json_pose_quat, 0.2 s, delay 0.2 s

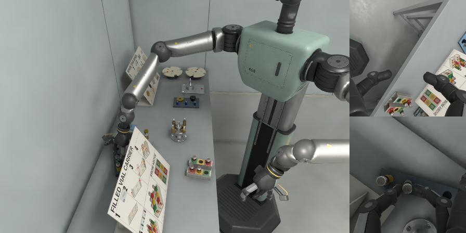R 715 -352 916, 35 -2 -94, -7 -100 0, 16, tips 0 -18 144, 23 99 133, 0 15 146, -23 102 130. L 452 236 984, 43 -18 -88, 87 -18 46, 54, tips 0 37 133, 23 -102 129, 0 -35 134, -23 -103 129. Base. Camera 1001 470 1808, -49 -61 -62, -77 63 -1
{"right": {"position": [0.715, -0.352, 0.916], "rotation": [0.006, 0.983, -0.033, 0.179], "gripper": 0.016, "thumb": [0.000, -0.018, 0.144], "index": [0.023, 0.099, 0.133], "middle": [0.000, 0.015, 0.146], "ring": [-0.023, 0.102, 0.130]}, "left": {"position": [0.452, 0.236, 0.984], "rotation": [0.211, 0.761, 0.603, 0.115], "gripper": 0.054, "thumb": [0.000, 0.037, 0.133], "index": [0.023, -0.102, 0.129], "middle": [0.000, -0.035, 0.134], "ring": [-0.023, -0.103, 0.129]}, "base": [0.000, 0.000, 0.000]}

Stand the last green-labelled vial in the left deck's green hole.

{"right": {"position": [0.715, -0.353, 0.917], "gripper": 0.000, "thumb": [0.000, -0.007, 0.141], "index": [0.023, 0.096, 0.134], "middle": [0.000, -0.001, 0.140], "ring": [-0.023, 0.096, 0.134]}, "left": {"position": [0.452, 0.237, 0.984], "gripper": 0.055, "ring": [-0.023, -0.102, 0.129]}}
